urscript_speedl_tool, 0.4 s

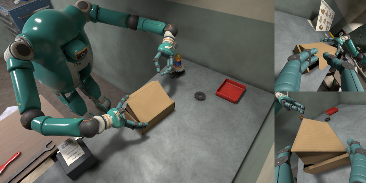R -74 654 495, 70 41 58, 48 34 -81, 126, tips 0 -82 141, 12 77 145, -12 79 144. L 59 572 665, -29 40 -87, -82 -58 1, 13, tips 0 16 146, 12 -15 147, -12 -14 147. Base. Camera 1614, -7 72 69, 99 10 0

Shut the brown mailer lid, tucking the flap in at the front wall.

speedl(in_tool([-0.015, 0.010, 0.009, 0.04, -0.01, 0.08]), a=5) # right
rq_move(1) # right
set_thumb([0.000, -0.002, 0.000]) # right
set_index([0.000, -0.004, 0.001]) # right
set_middle([0.000, 0.000, 0.000]) # right
speedl(in_tool([0.034, 0.052, 0.156, 0.10, -0.34, 0.20]), a=5) # left
rq_move(230) # left
set_thumb([0.000, 0.000, 0.000]) # left
set_index([0.000, 0.000, 0.000]) # left
set_middle([0.000, 0.000, 0.000]) # left
set_base([0.000, 0.000, 0.000])
